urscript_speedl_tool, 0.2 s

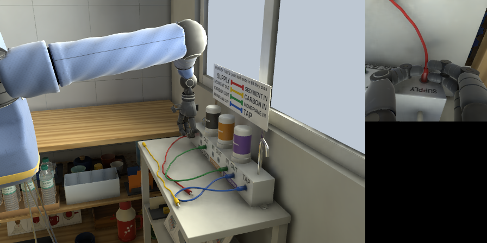R 24 592 1478, -1 100 0, -38 0 92, 8, tips 0 -17 158, 15 12 159, -15 14 159. Base. Camera 641, 0 33 94, 100 0 0

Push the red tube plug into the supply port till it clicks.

speedl(in_tool([0.032, 0.001, -0.068, -0.08, -0.10, 0.22]), a=5)
rq_move(217)
set_thumb([0.000, -0.018, 0.001])
set_index([0.000, 0.015, 0.001])
set_middle([0.000, 0.012, 0.002])
set_base([0.000, 0.000, 0.00])
